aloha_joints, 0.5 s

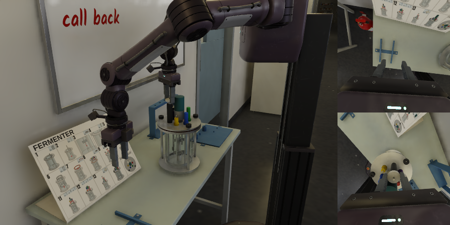R joints 96 16 -113 100 -67 2 -47, 427 -31 332, 0 0 -100, 64 -77 -1, 34. L joints 88 43 -124 71 -55 10 -76, 537 349 238, 0 0 -100, -29 -96 0, 44. Torso joints 940. Base. Camera 253 1108 691, 15 -93 -34, -99 -15 -2
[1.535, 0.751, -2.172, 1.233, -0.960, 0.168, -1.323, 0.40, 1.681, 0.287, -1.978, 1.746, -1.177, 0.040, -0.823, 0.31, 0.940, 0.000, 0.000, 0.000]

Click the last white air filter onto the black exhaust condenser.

[1.537, 0.756, -2.172, 1.241, -0.961, 0.164, -1.321, 0.40, 1.685, 0.287, -1.976, 1.754, -1.185, 0.040, -0.815, 0.22, 0.940, 0.000, 0.000, 0.000]
